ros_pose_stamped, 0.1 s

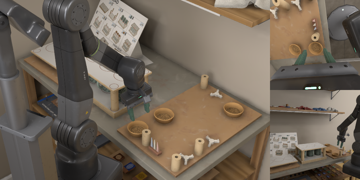R 328 -108 145, 17 -5 -98, -86 47 -17, 58. Base. Camera -771 -671 1142, 72 38 -58, 47 -88 1
pose: {position: {x: 0.3276, y: -0.1083, z: 0.1449}, orientation: {x: -0.510, y: 0.856, z: -0.066, w: 0.060}}
gripper: {position: 0.0579}
base: {forward: 0.0000, left: 0.0000, turn_left: 0.000}

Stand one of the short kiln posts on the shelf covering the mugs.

pose: {position: {x: 0.3199, y: -0.1374, z: 0.1167}, orientation: {x: -0.508, y: 0.861, z: -0.015, w: 0.014}}
base: {forward: 0.0001, left: 0.0001, turn_left: 0.000}
